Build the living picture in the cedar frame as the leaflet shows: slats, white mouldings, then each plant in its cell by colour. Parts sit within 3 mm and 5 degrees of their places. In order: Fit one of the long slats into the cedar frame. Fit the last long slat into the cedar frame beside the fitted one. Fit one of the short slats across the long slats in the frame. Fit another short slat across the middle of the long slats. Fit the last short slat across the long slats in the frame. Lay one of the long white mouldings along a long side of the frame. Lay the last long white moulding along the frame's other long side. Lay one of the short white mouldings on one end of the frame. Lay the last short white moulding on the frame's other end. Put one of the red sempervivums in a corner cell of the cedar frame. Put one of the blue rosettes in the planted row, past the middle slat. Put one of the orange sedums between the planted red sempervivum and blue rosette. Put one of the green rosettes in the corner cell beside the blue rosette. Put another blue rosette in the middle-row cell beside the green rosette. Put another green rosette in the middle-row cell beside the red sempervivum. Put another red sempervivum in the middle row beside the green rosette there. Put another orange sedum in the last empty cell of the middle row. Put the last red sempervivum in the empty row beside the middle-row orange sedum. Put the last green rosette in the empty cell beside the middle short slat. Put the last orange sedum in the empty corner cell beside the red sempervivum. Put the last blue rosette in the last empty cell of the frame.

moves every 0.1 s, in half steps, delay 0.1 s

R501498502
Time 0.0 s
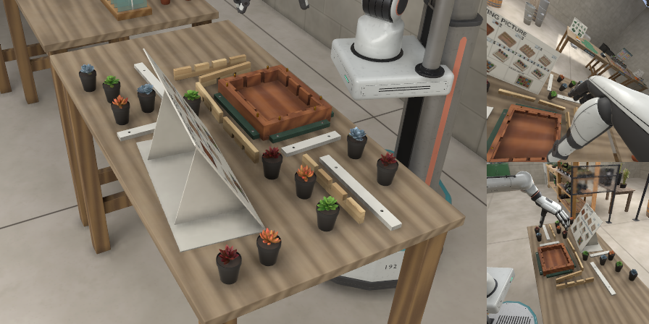C537 R525657622501600500401501488136t521485675i530648677m506649678r482650673l460647646e623595711

hold
Ri501500500m501500500r500485502l500497502
Ri503500500m502500500r501441491l502469509
Ri503500500m503500500r502416458l509424494
Rr503430424l511414454
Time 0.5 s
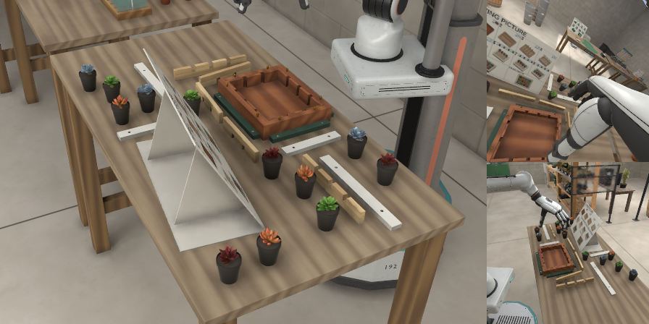C537 R525657622501600500401501488136t521485675i532648677m507649678r483608670l461626654e623595711

Rr501468434l507445436
Rr501494465l501486451
Ri501500500r501500492l499502478
Ri501498501r501500497l501501492
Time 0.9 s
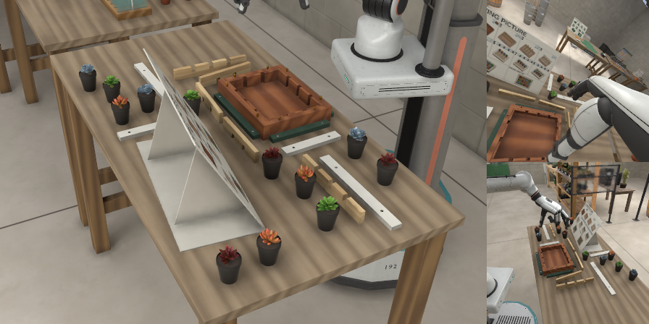C537 R525656622501600500401501488136t521484675i533648677m509649678r485557596l469555591e623595711

R496504508500504500500t500506501i500491501m500494500l501500495
R493514515500508500500t500511502i500486501m500488500
R485526524500514500500t500512501i500488500m500488500
R478534533498522501500t500513500i500490499m500488500
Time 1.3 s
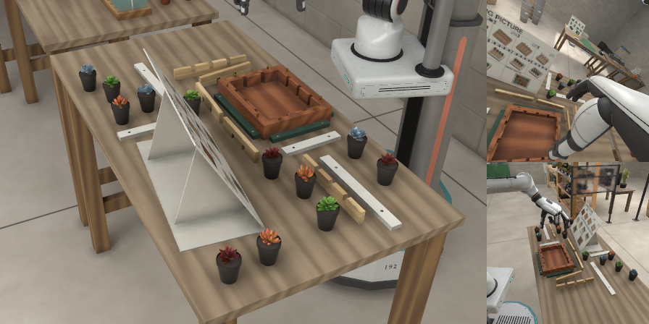C537 R524659623501600500400501492124t522493677i533636678m509640678r486557593l469555585e622595711

R474540539499526503500t500510500i500489500m500488500
R474542541501526502500t500511500i500488500m500488500
R476542539501526502500t500512500i500487500m500488500
R476544539501526502500t500511500i500488500m500488500
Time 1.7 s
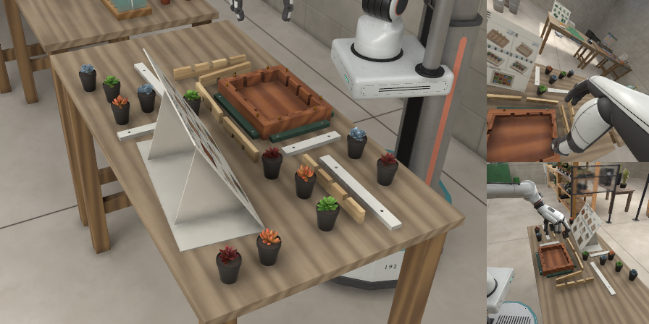C537 R518667631500600500401500511096t522507677i534622678m509625678r486557593l469555584e622595709

R476542539503526501500t500510500i500488500m500488500
R474540539503526501500t500510500i500488500m500488500
R474542539501526502500t500510500i500488500m500488500
R476542539501526502500t500510500i500488500m500488500
